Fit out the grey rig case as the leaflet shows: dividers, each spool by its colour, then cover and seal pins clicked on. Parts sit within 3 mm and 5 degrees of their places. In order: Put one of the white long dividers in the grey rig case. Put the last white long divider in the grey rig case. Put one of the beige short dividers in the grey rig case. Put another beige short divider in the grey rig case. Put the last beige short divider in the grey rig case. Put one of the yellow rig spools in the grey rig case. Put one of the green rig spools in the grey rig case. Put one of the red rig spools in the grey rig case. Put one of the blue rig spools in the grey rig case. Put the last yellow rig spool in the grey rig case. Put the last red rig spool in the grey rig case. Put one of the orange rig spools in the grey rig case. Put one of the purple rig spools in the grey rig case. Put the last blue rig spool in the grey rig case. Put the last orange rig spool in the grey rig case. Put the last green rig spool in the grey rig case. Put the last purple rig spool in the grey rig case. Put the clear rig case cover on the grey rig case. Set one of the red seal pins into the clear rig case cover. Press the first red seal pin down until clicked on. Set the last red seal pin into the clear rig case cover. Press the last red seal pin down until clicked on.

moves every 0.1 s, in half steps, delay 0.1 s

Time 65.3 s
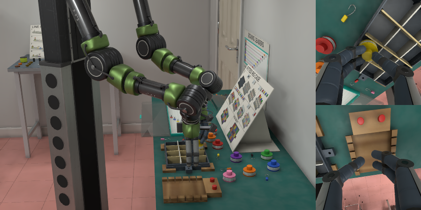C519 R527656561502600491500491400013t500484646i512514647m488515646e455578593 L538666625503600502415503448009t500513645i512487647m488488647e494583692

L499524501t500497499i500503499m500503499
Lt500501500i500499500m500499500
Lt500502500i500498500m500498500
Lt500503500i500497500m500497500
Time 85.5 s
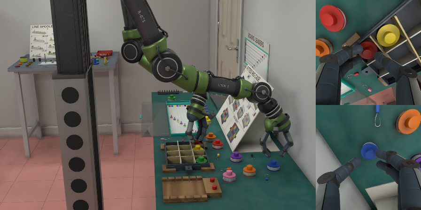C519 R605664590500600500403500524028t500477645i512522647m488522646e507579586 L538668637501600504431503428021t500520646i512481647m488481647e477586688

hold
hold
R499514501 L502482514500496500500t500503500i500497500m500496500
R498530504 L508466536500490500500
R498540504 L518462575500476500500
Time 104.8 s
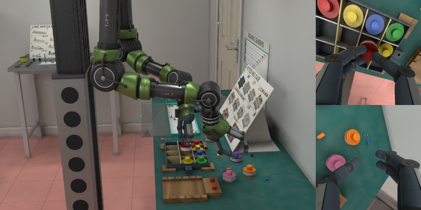C519 R570655573570572495569431478028t500477645i512522647m488522646e459586585 L526660612500600499527499404009t500514644i512488647m488488646e468586694

R508508506469422504500
R510508505468422507500
R511508506468422507500
R511508506468422507500
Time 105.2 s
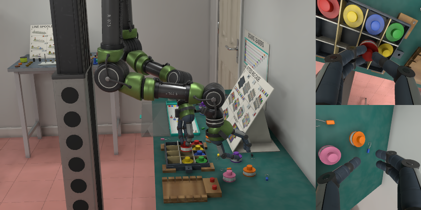C519 R571656575566574513571433520028t500477645i512522647m488522646e463586584 L526660612500600499527499404009t500514644i512488647m488488646e468586694

R512506508468422507500
R512508508468422507500
R512506508467422505500
R512508508467424505500
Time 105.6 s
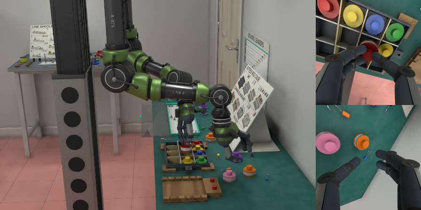C519 R573658576555579526556442559028t500477645i512522647m488522646e468586583 L526660612500600499527499404009t500514644i512488647m488488646e468586694

R512506508467424505500
R512508508467424505500
R512508511468422507500
R514508509468422507500
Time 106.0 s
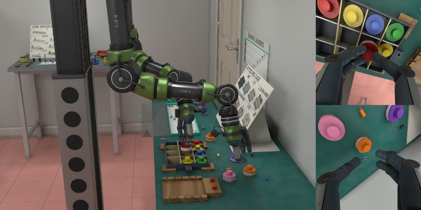C519 R575659577540586532526457586028t500477645i512522647m488522646e473586583 L526660612500600499527499404009t500514644i512488647m488488646e468586694

R514506509467422505500
R514506509467422505500
R512506511467422505500
R512508511467422505500
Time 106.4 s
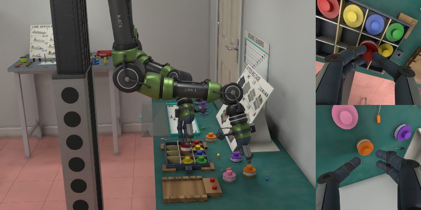C519 R577661578523593529487473595028t500477645i512522647m488522646e477586582 L526660612500600499527499404009t500514644i512488647m488488646e468586694

R512508511468424507500
R513508512467424505500
R513508512468424507500
R511508512470424505500
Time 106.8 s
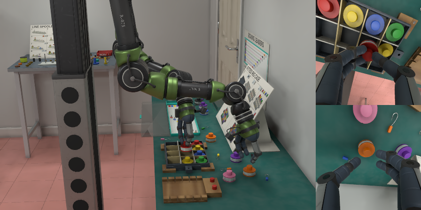C519 R579662580509598519448488585028t500477645i512522647m488522646e481586583 L526660612500600499527499404009t500514644i512488647m488488646e468586694

R509506510471428504500
R508506509476440503500
R507504507481454503500
R504502504489472502500
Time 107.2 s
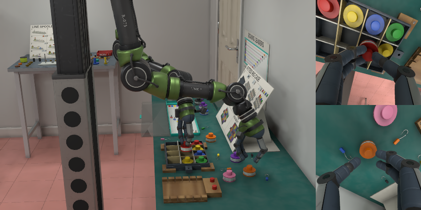C519 R581664581501600505419498559028t500477645i512522647m488522646e482586583 L526660612500600499527499404009t500514644i512488647m488488646e468586694

hold
hold
hold
hold
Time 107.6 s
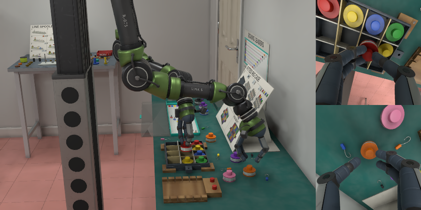C519 R581664582500600500413500548028t500477645i512522647m488522646e483586584 L526660612500600499527499404009t500514644i512488647m488488646e468586694

L500508500507500502500
L500516500511500504500
L501520499
L500520500
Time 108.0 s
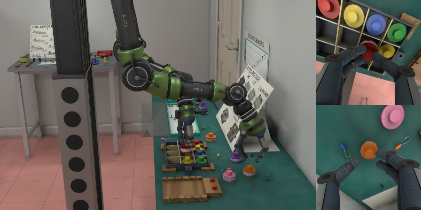C519 R581664582500600500413500548028t500477645i512522647m488522646e483586584 L526662612499600503527503404009t500514644i512488647m488488646e469586693

L499526501503500500500
L499530501
L499534501
L499534501t500491497i500509496m500508497
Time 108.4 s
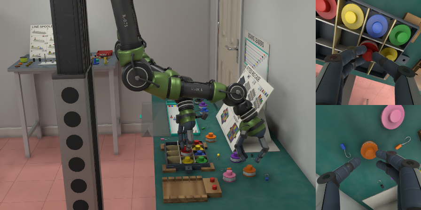C519 R581664582500600500413500549028t500477645i512522647m488522646e483586584 L526666612498600505527505404009t500514644i512488647m488488646e470586691

L499526501t500497499i500503499m500503499
Lt500501500i500499500m500499500
Lt500502500i500498500m500498500
Lt500503500i500497500m500496500
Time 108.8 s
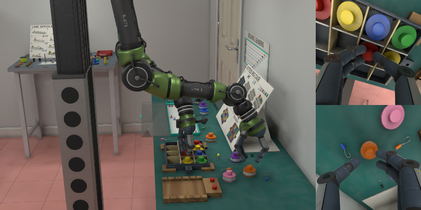C519 R581664582500600500413500549028t500477645i512522647m488522646e483586584 L526670612498600505527505404012t500516645i512487647m488487646e471586690

Lm500497500
Li500498500
L497498500
L497496500
L497488500t500501500
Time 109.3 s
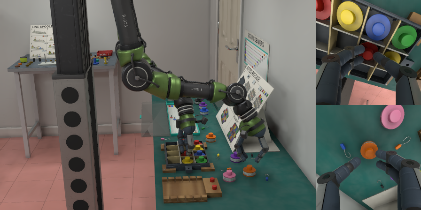C519 R581664582500600500413500549028t500477645i512522647m488522646e483586584 L526670612499600505527505404017t500518645i512484647m488484646e471586690

L499480501
L499480501t500499500i500497500m500499500
Lt500500501
Lm500498500
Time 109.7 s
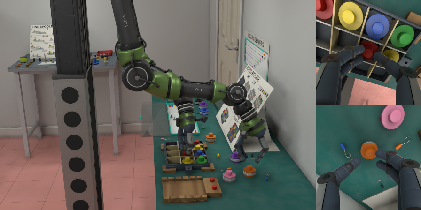C519 R581664582500600500413500549028t500477645i512522647m488522646e483586584 L526668612499600505527505404018t500519645i512484647m488483646e471586691

Lt500501501
Lt500501500
hold
L502492506t500504500i500497500m500496500
L509476519
L524468543
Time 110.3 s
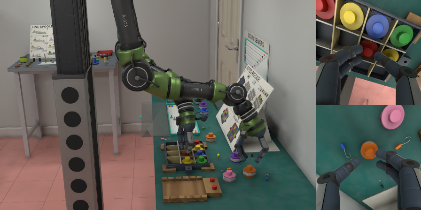C519 R581664582500600500413500549028t500477645i512522647m488522646e483586584 L526667612499600505527505404022t500520645i512481647m488481646e471586691

L544470574499500499500
L560480601497500500500
L573490619496500498500
L580498630496500498500
